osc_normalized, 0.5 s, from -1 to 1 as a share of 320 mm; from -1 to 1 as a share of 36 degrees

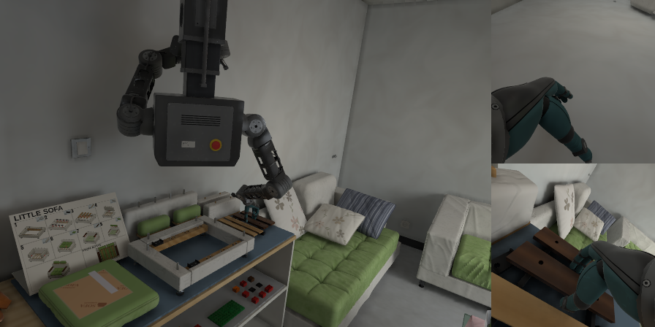R 422 -432 50, -1 0 -100, 55 -84 -1, 58, tips 15 10 124, 23 83 125, 6 84 125, -10 40 66. L 529 -138 912, 67 51 -54, -71 65 -27, 96, tips 15 12 123, 21 -106 124, 4 -106 125, -13 -107 122. Base. Camera -1275 223 864, 91 -32 -25, -31 -95 9

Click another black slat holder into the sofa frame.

[0.001, 0.002, -0.017, 0.000, 0.000, 0.000, -0.03, 0.000, 0.017, 0.000, 0.000, -0.016, 0.000, -0.001, -0.016, 0.000, 0.000, 0.000, 0.000, 0.000, 0.000, 0.000, 0.000, 0.000, 0.000, -1.00, 0.000, 0.000, 0.000, 0.000, 0.000, 0.000, 0.000, 0.000, 0.000, 0.000, 0.000, 0.000, 0.000, 0.000, 0.000]
